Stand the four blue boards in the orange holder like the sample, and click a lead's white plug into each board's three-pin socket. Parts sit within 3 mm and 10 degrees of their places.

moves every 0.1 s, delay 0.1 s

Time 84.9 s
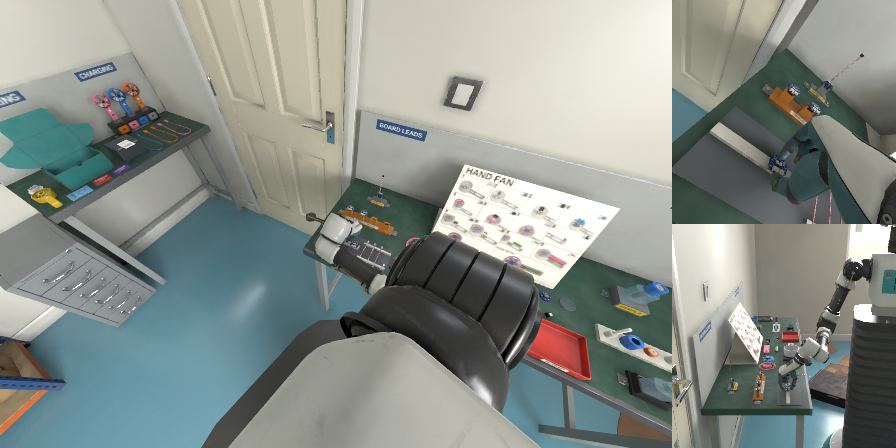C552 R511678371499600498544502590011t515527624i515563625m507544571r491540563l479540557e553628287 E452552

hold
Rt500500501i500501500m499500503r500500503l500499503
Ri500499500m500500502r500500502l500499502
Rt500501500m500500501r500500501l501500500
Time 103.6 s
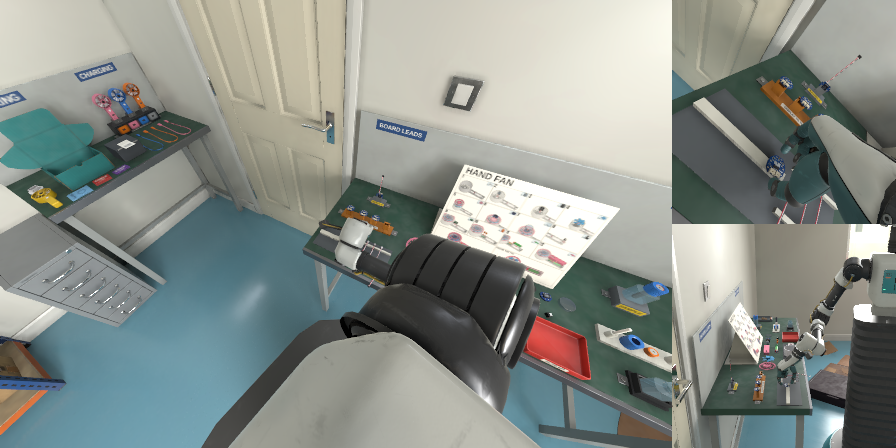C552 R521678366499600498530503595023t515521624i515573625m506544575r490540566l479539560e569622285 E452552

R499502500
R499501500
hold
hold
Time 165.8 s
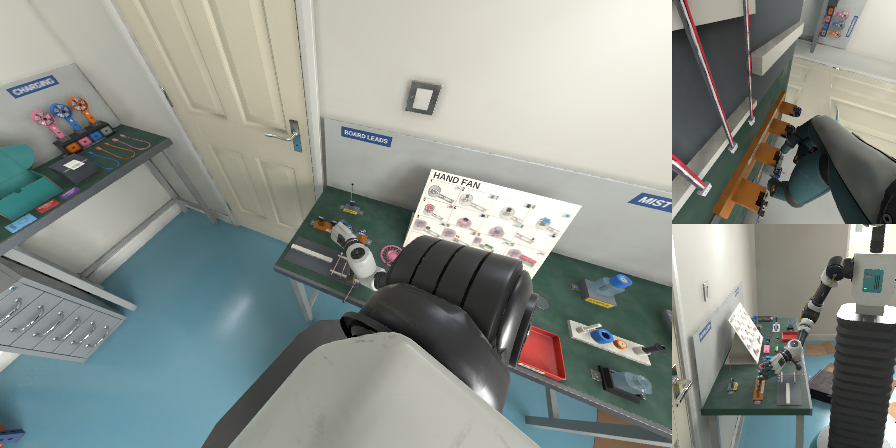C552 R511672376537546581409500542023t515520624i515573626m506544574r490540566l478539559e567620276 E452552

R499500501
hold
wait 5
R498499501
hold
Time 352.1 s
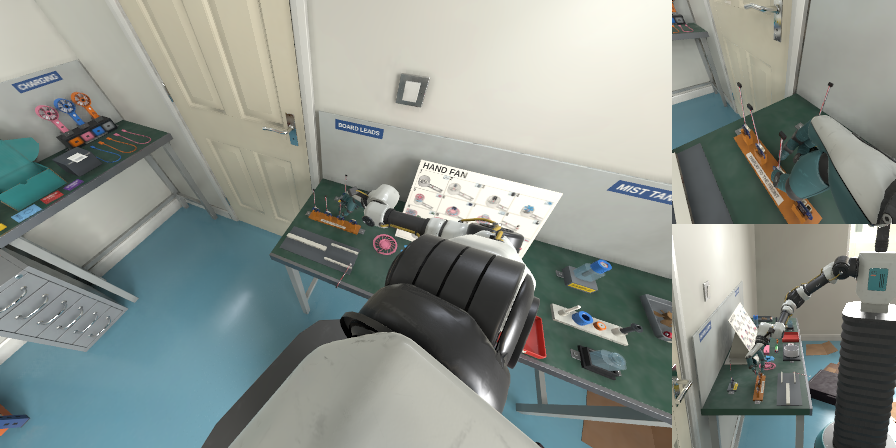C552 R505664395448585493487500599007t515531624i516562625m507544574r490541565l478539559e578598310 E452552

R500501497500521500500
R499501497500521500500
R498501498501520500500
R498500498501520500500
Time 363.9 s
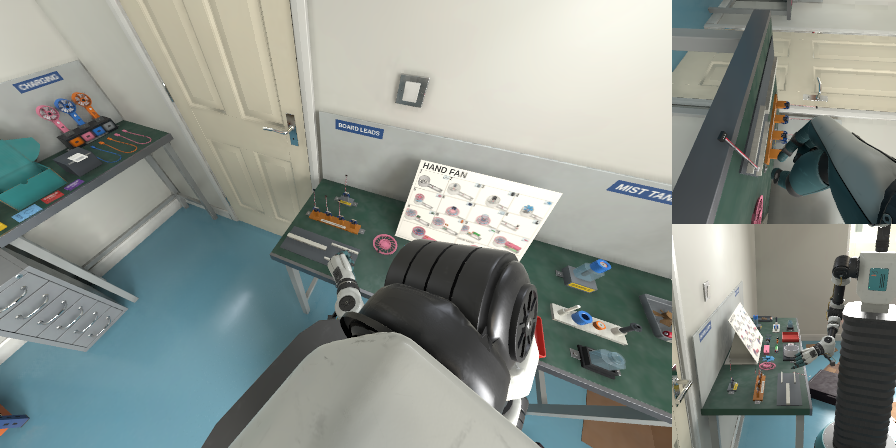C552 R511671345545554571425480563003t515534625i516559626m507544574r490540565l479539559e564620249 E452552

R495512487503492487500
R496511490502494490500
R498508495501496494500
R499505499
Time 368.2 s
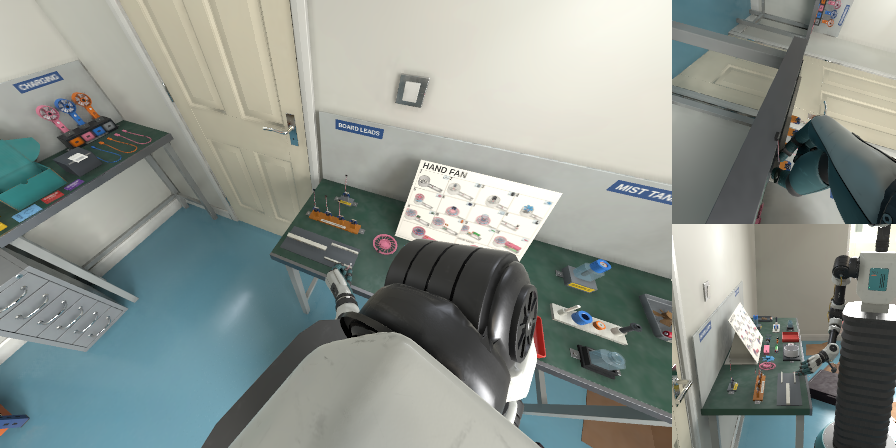C552 R509679340546542578416491554002t515534624i516559626m507544574r490540565l479539559e562621248 E452552

R499499500
hold
Rt500503501i501493500
hold
Rt499504500i501492499
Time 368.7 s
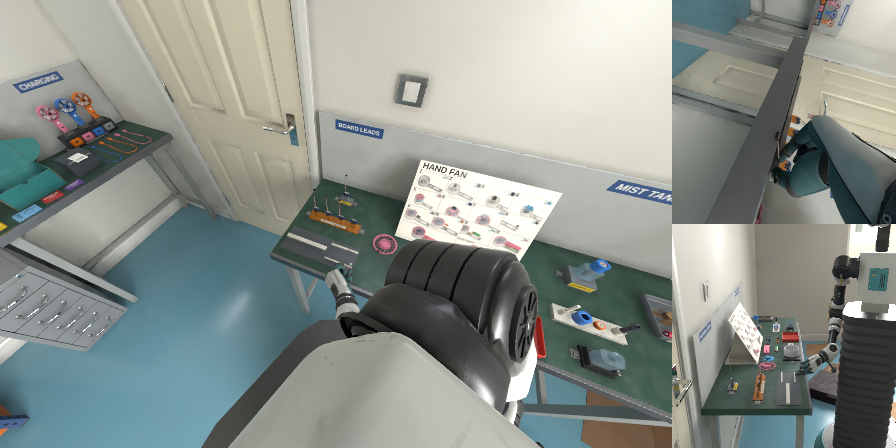C552 R509679340546542578416491554000t515535624i516557627m507544574r490540565l479539559e562621248 E452552

Rt500505500
Rt500501499
Rt501503499i501496499m500500499l500500499
Rm500500498r500500499
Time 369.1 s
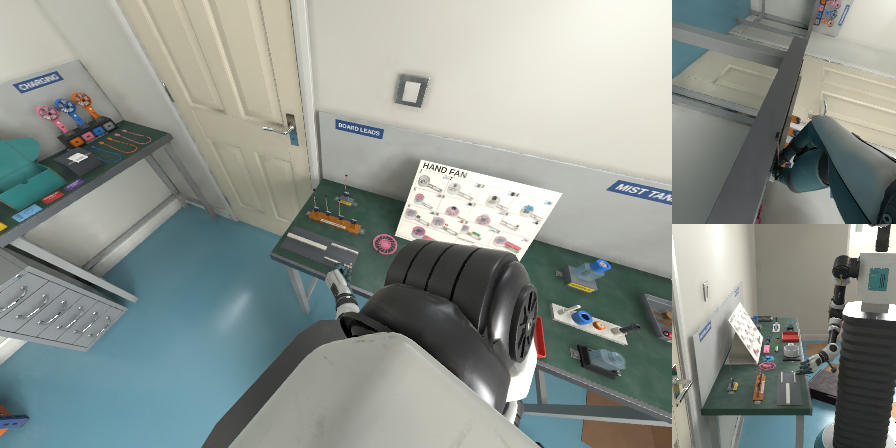C552 R509679340546542578416491554000t515537625i516552626m507544574r490540565l479539559e562621248 E452552

Rr500500498
Rt500503499l500501499
hold
hold
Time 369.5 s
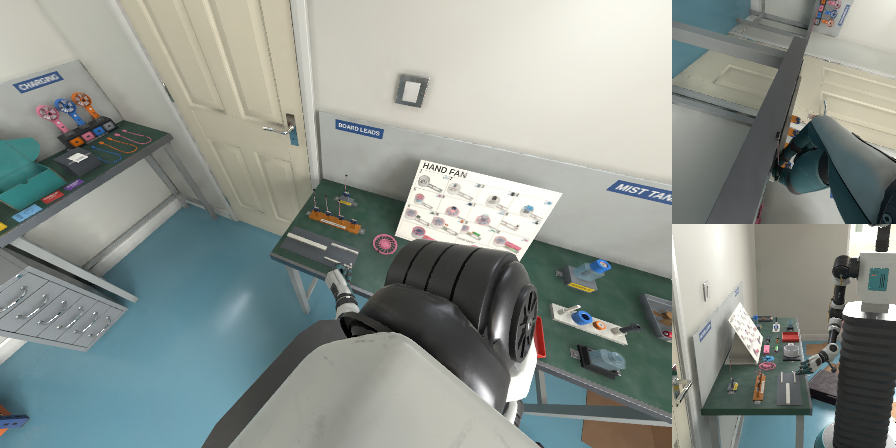C552 R509679340546542578416491554000t515537624i517552626m507544572r490540564l478539558e562621248 E452552

hold
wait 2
R499498500t501505499i500496499m500500498r500500499l501500499
R499497500r500501498
R499495500i500495499m500500497l500500498
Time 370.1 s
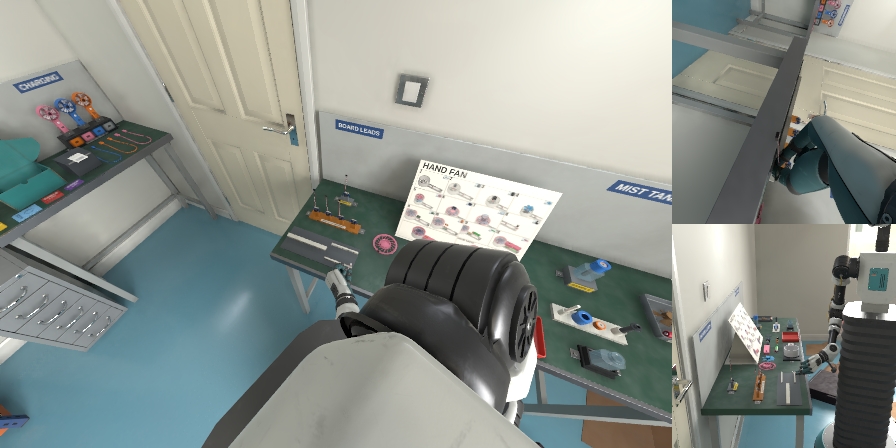C552 R509679340546542578416491554000t515537624i517552626m507544572r490540563l479540557e562621248 E452552

R499494500
R499494500r499500499
hold
R499497500
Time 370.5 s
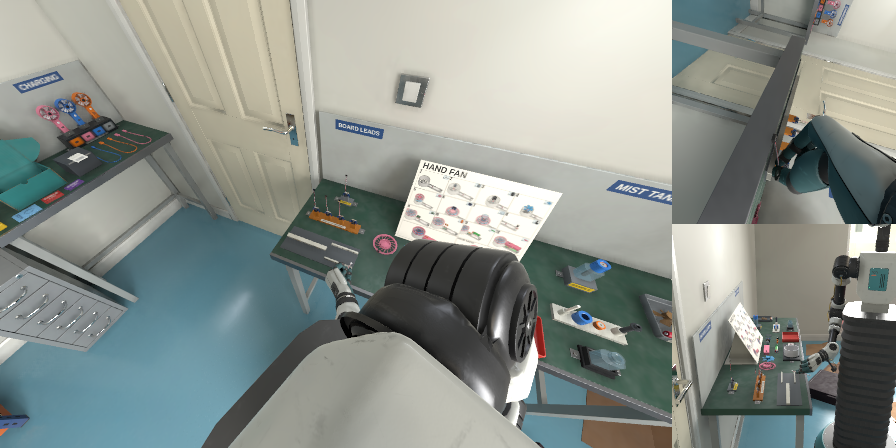C552 R510677340546542578416491554000t515537625i517551625m507544569r490541561l478540556e562620247 E452552

hold
hold
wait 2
R498495500
R499491501
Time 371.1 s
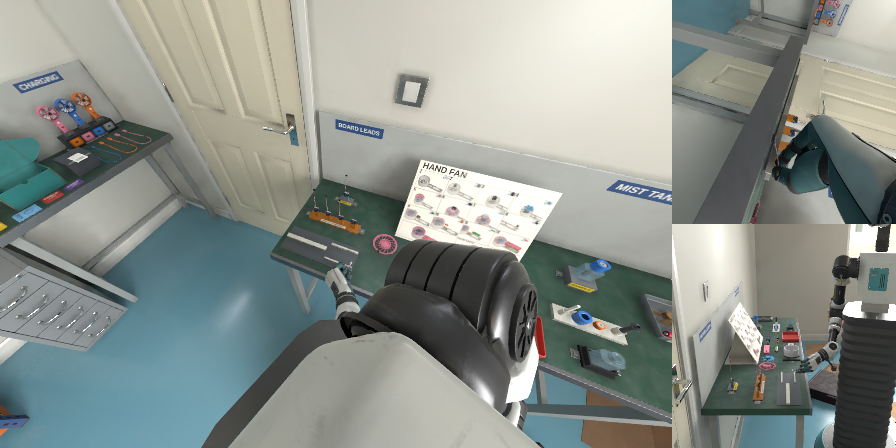C552 R510677340546542578416491554000t515537625i517551625m507544569r490541561l478540556e562620247 E452552

R499485503496500502500
R499482505492500503500
R498483506491500504500
R498488505493499503500
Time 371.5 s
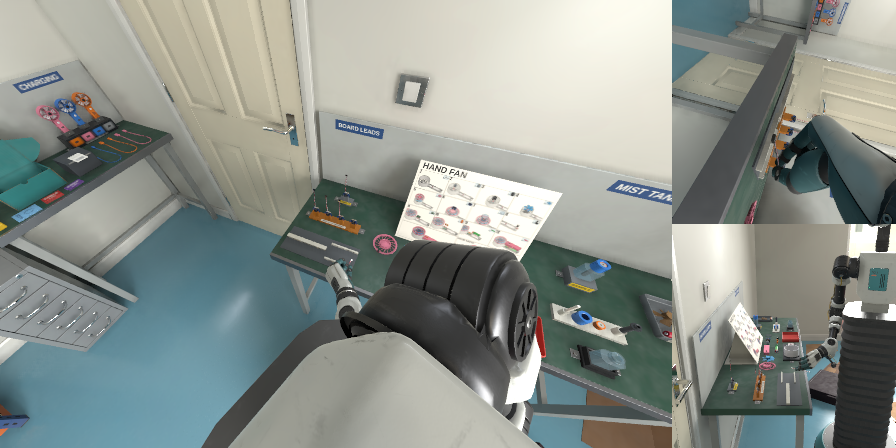C552 R510673342545547576416492554000t515537625i517551625m507544569r490541561l478540555e564619246 E452552

R498494503496499502500
hold
R499499500
hold
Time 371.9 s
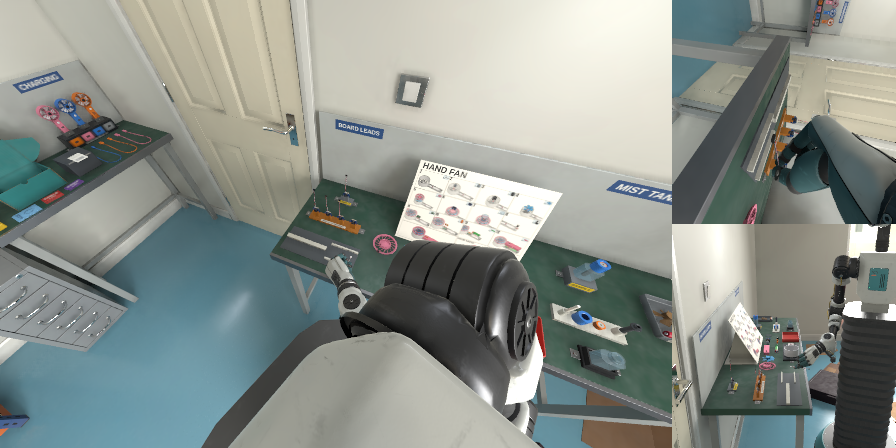C552 R509670343542554573416493554000t515537625i517551625m507544569r490541561l478540555e565619246 E452552

hold
B499497500
B497490500
B494482499
B493478499
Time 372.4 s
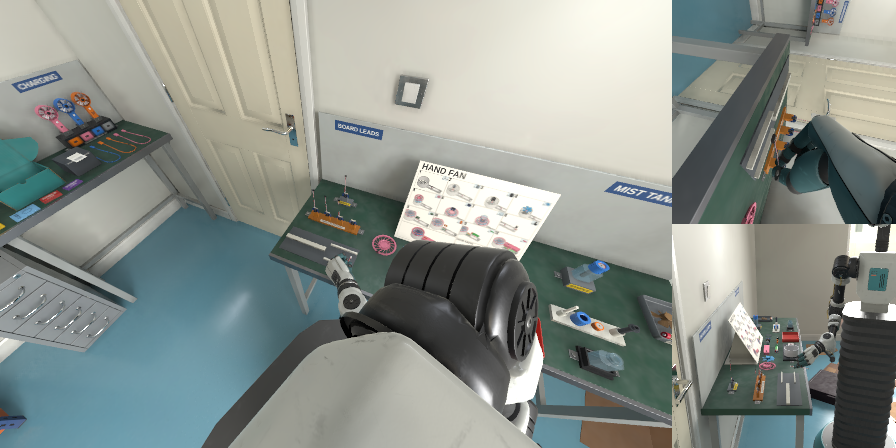C551 R511670344543554573416493554000t515537625i517551625m507544569r490541561l478540555e566619247 E452552

B494481499
hold
hold
hold
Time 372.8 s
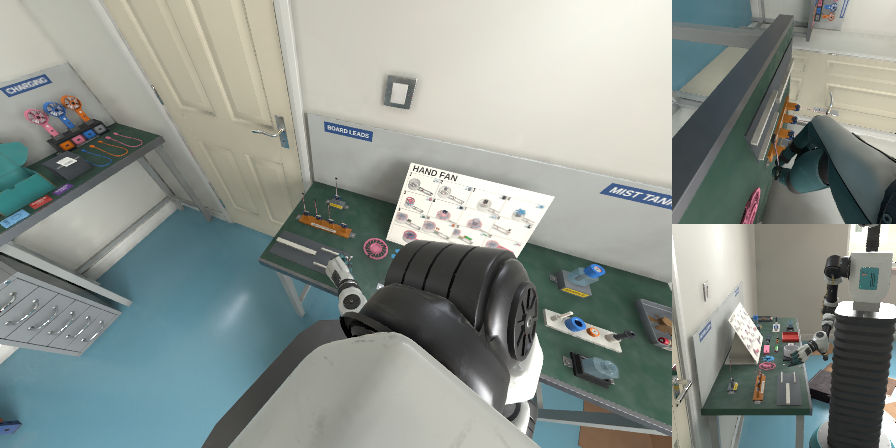C552 R506675342542554573416493554000t515537625i517551625m507544569r490541561l478540555e561622244 E452552

hold
hold
hold
hold
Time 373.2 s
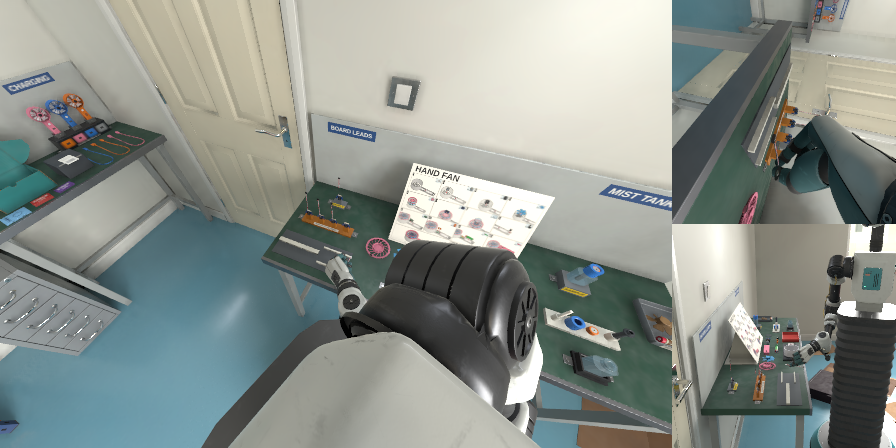C550 R509669348542554573416493553000t515537625i517551625m507544569r490541561l478540555e565617252 E452552

hold
hold
hold
R498495503497500503500
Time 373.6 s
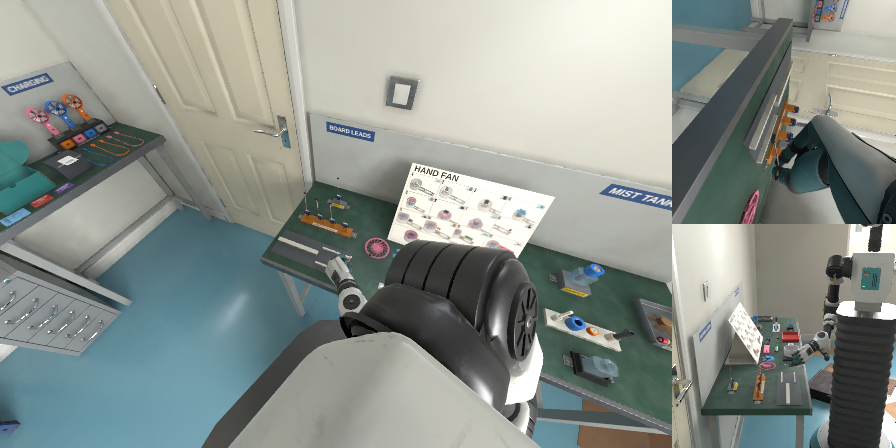C553 R508672342542554573416493554000t515537625i517551625m507544569r490541561l478540555e564621245 E452552

R500492509494501506500
R501487515491501510500
R500484518489501512500
R499483519488498510500
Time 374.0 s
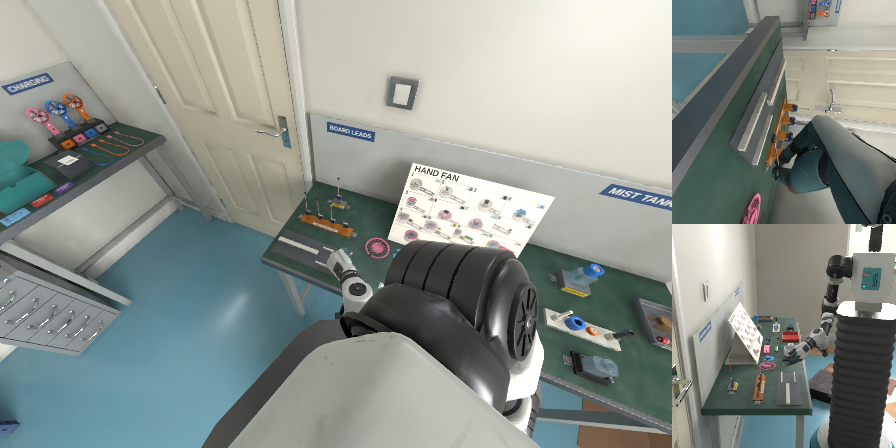C550 R508665353535567566417489555000t515537625i517551625m507544569r490541561l478540555e569616257 E452552

R498484518487494506500
R498486517487489501500
R498487517488486499500
R499489517489485496500
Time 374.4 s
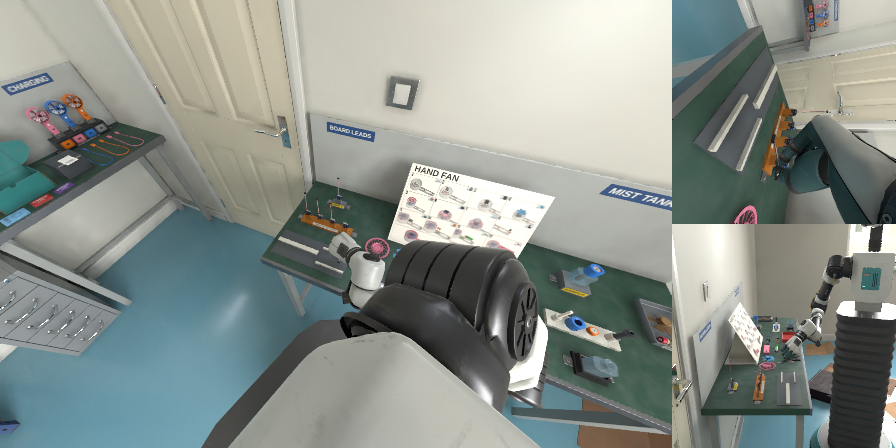C550 R508661359525578558412493547000t515537625i517551625m507544569r490541561l478540555e576613269 E452552

R499490516489485494500
R497491515489485492500
R497493514489486491500
R497493514489487491500
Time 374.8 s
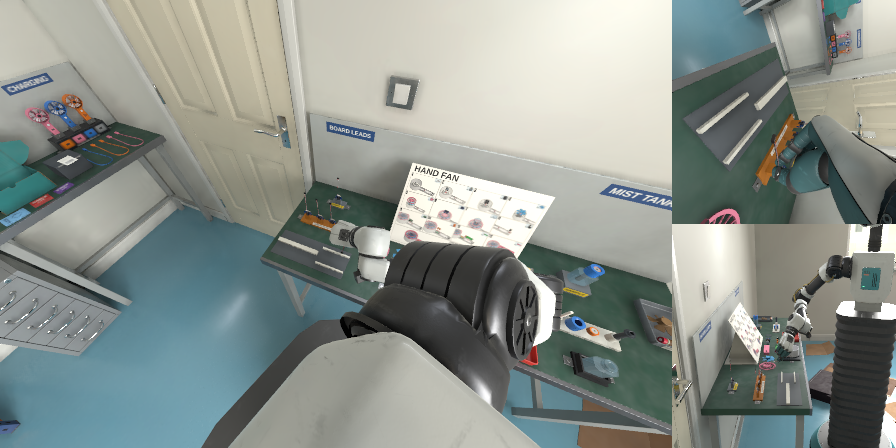C553 R508661359521584550404507528000t515537625i517551625m507544569r490541561l478540555e587603287 E452552

R497494515488488492500
R497494519486491494500
R497494522483495496500
R497494522482499499500
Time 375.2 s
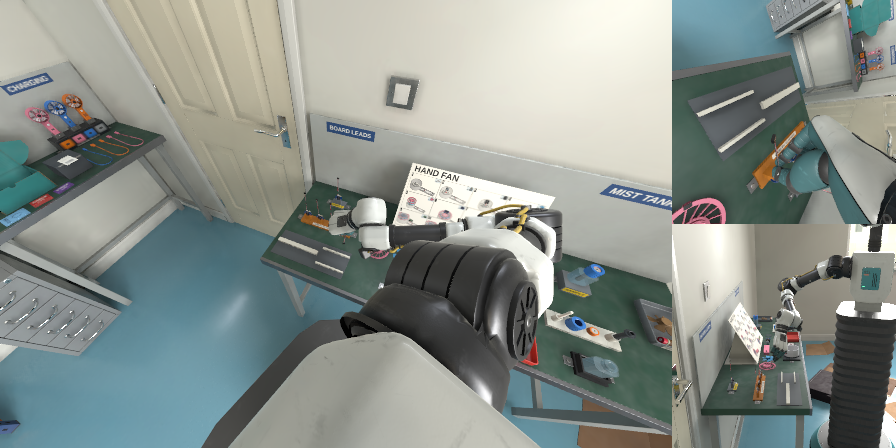C552 R506659366523590538403520512000t515537625i517551625m507544569r490541561l478540555e586586311 E452552

R498495521482502502500
R499497518483505505500
R500498516483508507500
R500498515484509509500
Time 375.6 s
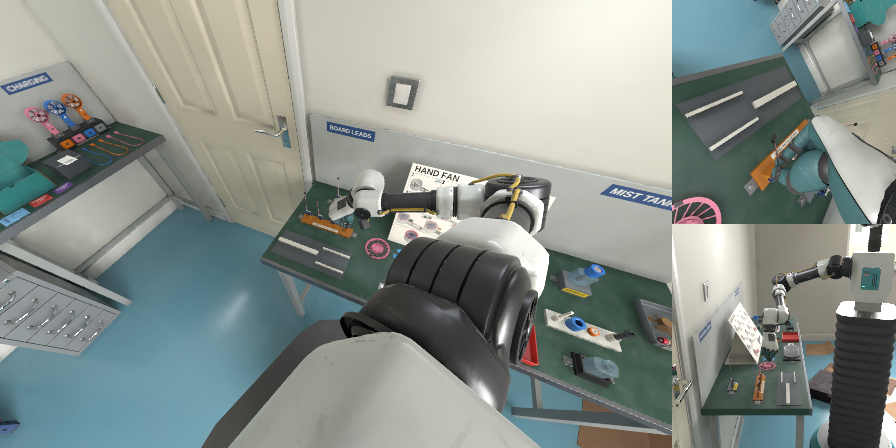C552 R506658374521597515402519510000t515537625i517551625m507544569r490541561l478540555e581578322 E452552

R500499514485510509500
R500500513486510510500
R500500511487510512500
R500500510488511512500
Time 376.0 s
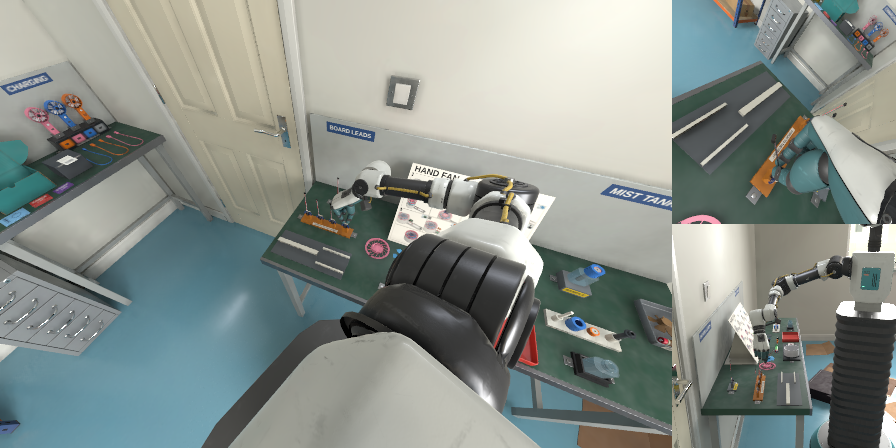C552 R506659379505599490403507522000t515537625i517551625m507544569r490541561l478540555e577581325 E452552

R501500510489511512500
R501501509489511512500
R501502509489511512500
R500503508490510510500
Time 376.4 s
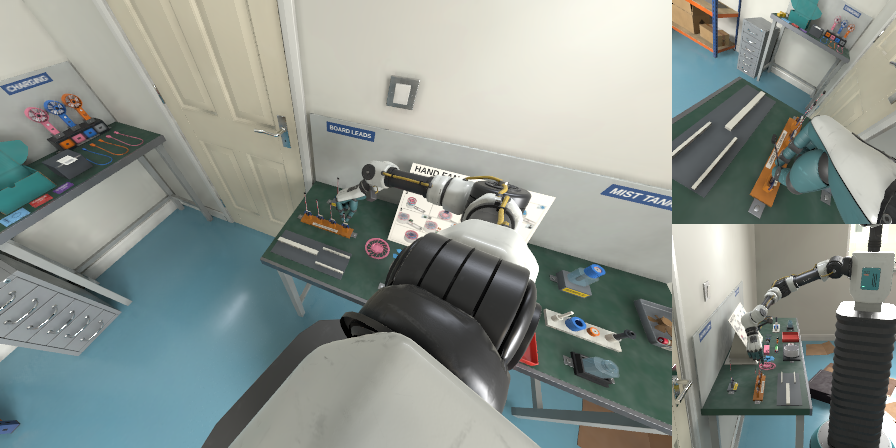C552 R505659382488597477406497535000t515537625i517551625m507544569r490541561l478540555e575583325 E452552

R500503506492508509500
R500504503
R500504500498502502500
hold
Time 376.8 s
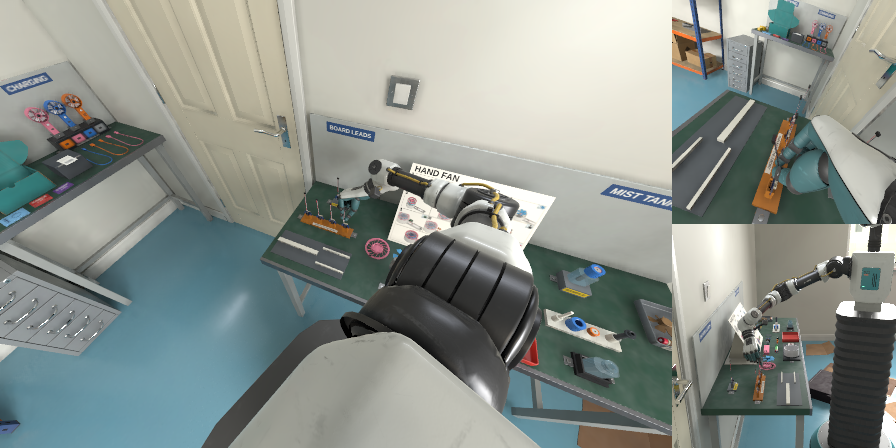C552 R505661384476592469410491544000t515537625i517551625m507544569r490541561l478540555e572588324 E452552

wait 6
R500498499
hold
R500498499
hold
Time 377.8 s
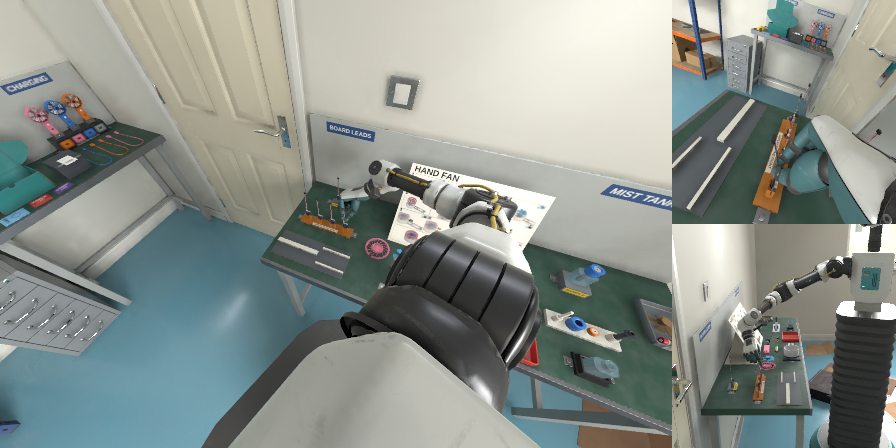C552 R506662384475592469411491544000t515537625i517551625m507544569r490541561l478540555e572589324 E452552

hold
R500499498503502501500
R501500497505504503500
R503501496507505504500
R503501496507506505500
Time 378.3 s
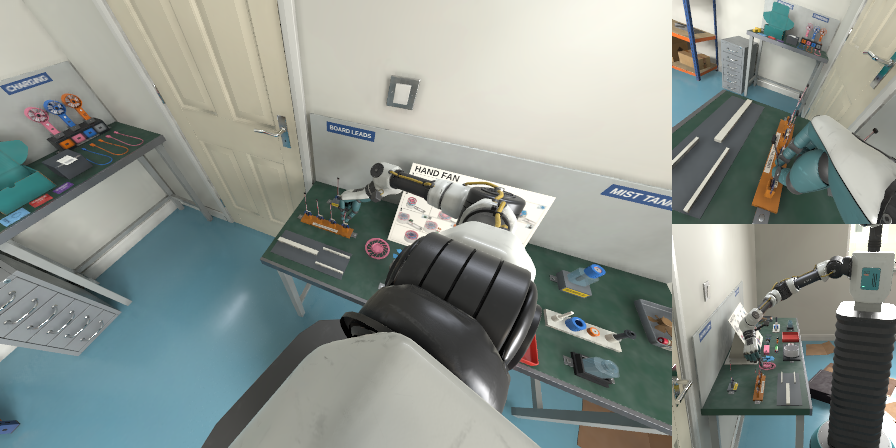C552 R506662384472592474413487547000t515537625i517551625m507544569r490541561l478540555e574586324 E452552

R501501496505505504500
R500501498503503502500
R499501498
R499500499
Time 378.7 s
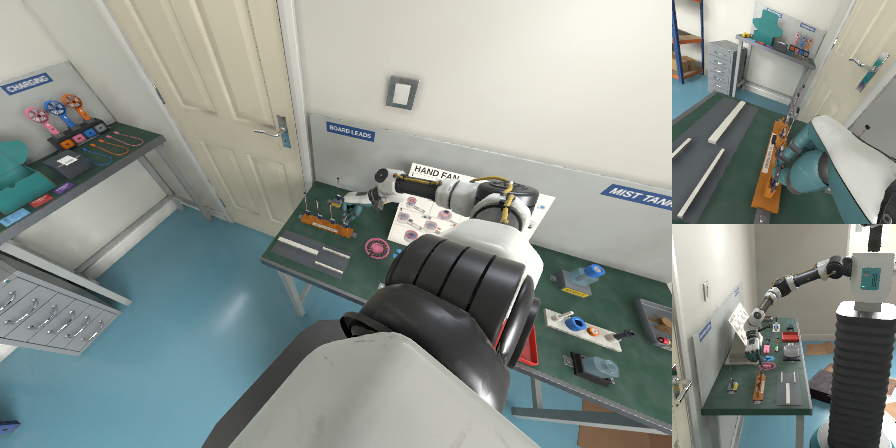C552 R506663384467592482416480550000t515537625i517551625m507544569r490541561l478540555e577582324 E452552

hold
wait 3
R500499498
R500499497
R500499497
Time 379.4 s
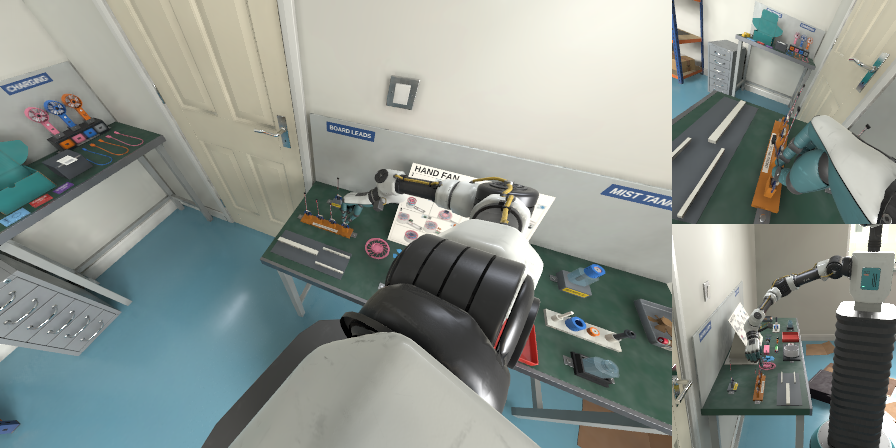C552 R506664383467592482416480550000t515537625i517551625m507544569r490541561l478540555e578582323 E452552

R499498498498499500500
R499499500495499499500
R499499502493499499500
R499499503491499499500
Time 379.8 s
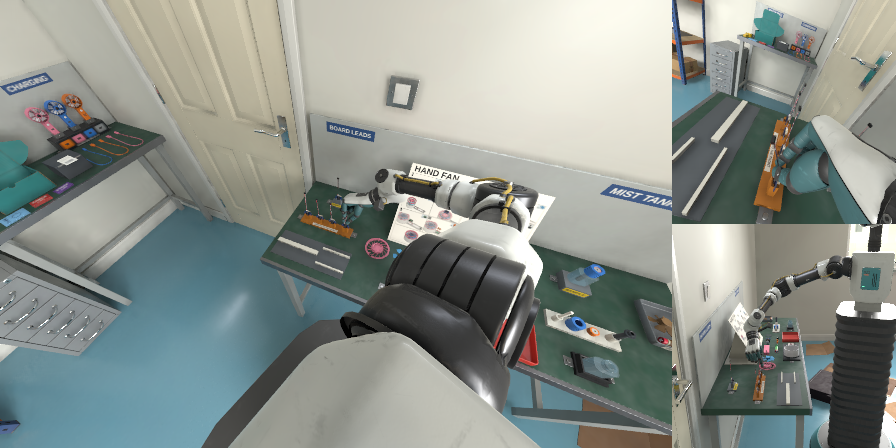C552 R507664383467592479416481550000t515537625i517551625m507544569r490541561l478540555e577583323 E452552

R499498504491499499500
R498499503491499498500
R498499503491499498500
R499499503491499498500
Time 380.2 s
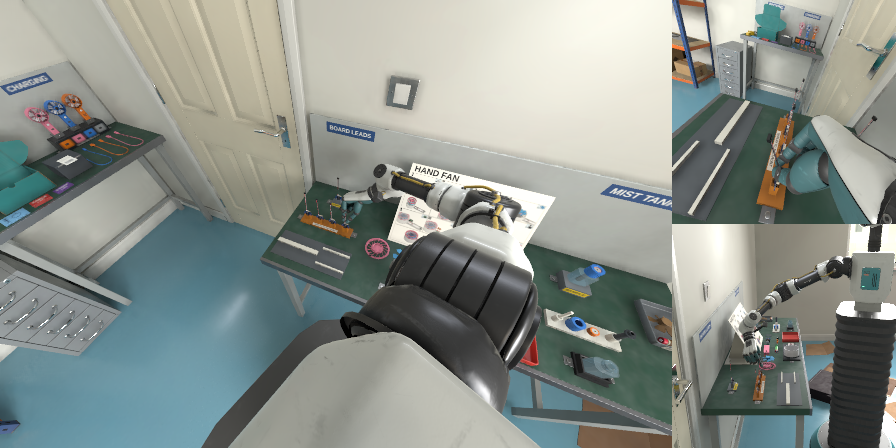C552 R506664384469589465414490551000t515537625i517550625m507544569r490541561l478540555e571591324 E452552

R499499503491500499500
R499499503491500499500
R499500503492500499500
R499499503492500499500
